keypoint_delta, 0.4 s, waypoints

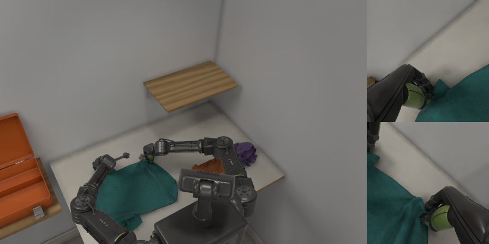R -117 1413 1152, 0 100 0, -55 0 84, 5, tips 15 38 124, 21 57 126, 4 57 125, -13 57 122, -28 59 109. L -332 1414 1070, 0 100 1, 53 0 -85, 4, tips 15 -38 124, 21 -57 125, 4 -57 125, -12 -57 122, -28 -58 110. Base. Camera 1429, 3 70 72, 100 -5 0

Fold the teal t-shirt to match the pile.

R502504498497501504502501497t500506500i500491499m500493500r500492500l500490500 L502504498497500502501500495t500494500i500508499m500508499r500508500l500509499 B500500500
